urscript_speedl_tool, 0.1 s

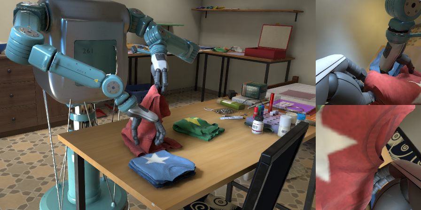R -18 396 926, 5 100 1, 99 -5 9, 50, tips 15 14 125, 21 79 126, 4 79 126. L 14 250 1038, 2 100 -9, -28 9 96, 0, tips 13 -46 122, 24 -52 124, 4 -56 125. Base. Camera 440, 1 28 96, 100 -4 0

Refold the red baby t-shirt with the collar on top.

speedl(in_tool([0.010, -0.003, -0.010, 0.00, 0.01, -0.09]), a=5) # right
rq_move(134) # right
set_thumb([0.000, 0.020, 0.000]) # right
set_index([0.000, -0.032, 0.000]) # right
set_middle([-0.001, -0.025, 0.001]) # right
speedl(in_tool([0.000, 0.000, 0.000, 0.00, 0.00, 0.00]), a=5) # left
rq_move(255) # left
set_thumb([0.000, 0.000, 0.000]) # left
set_index([0.000, 0.000, 0.000]) # left
set_middle([0.000, 0.000, 0.000]) # left
set_base([0.000, 0.000, 0.00])
